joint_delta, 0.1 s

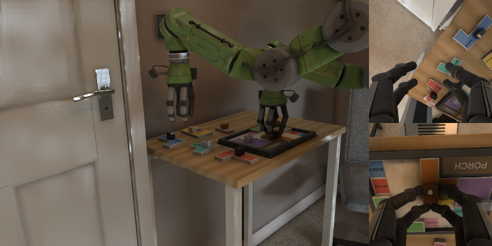R joints -31 -11 31 89 125 141 66, 388 -11 835, -1 0 -100, -1 100 0, 25, tips 19 -20 145, 18 20 146, -18 7 141, -18 -8 141. L joints 14 -5 53 70 105 164 -143, 488 298 936, 0 0 -100, 58 -82 0, 51, tips 18 34 147, 18 -33 146, -18 -33 146, -18 33 146. Torso joints 745. Base. Camera -219 892 1162, 73 -63 -26, -66 -75 -5

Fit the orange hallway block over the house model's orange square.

R500499503501497503498521t500486501i500512501m500519504r500482504 L500500500500500500500499t500500500i500500500m500500500r500500500 B500500500
